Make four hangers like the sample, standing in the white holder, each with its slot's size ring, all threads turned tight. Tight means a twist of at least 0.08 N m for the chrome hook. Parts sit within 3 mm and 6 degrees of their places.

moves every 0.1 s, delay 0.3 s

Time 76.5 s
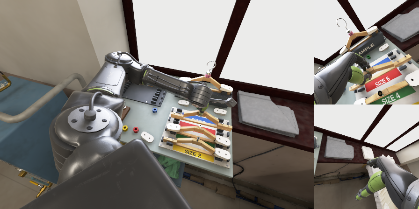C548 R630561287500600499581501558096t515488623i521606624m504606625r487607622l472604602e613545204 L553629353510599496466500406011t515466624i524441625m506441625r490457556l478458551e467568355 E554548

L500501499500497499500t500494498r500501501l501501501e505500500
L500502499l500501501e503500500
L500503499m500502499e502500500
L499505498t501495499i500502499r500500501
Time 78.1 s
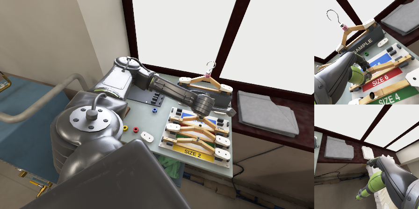C548 R630561287500600499581501558096t515488623i521606624m504606625r487607622l472604602e613546204 L554639353504600499468500405011t515466624i524441625m506441625r490458558l478459552e473573354 E554548

Lt500499500i500501500m500501500
Lt500501500i500499500m500499500
Lt500503500i500497500m500497500
L499497499t500505500i500495500m500494500
L499494499t500516500i500484500m500484500r500502503l501502502
L500485499t500517500i500483500m500483500r500501505l501502503
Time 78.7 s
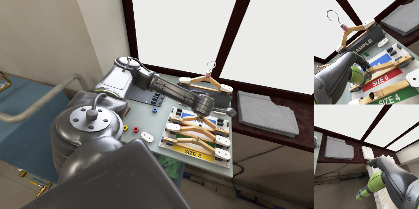C548 R630561287500600499581501558096t515488623i521606624m504606625r487607622l472604602e613546204 L554639353504600499468500405013t515468624i524440625m506440625r490458558l478459552e473573354 E554548

L500476499t500512500i500487500l500501505
L497475498r500500503l500500504
L493480497500501500500l500500503
L479489494500502501500r500500502e483491501
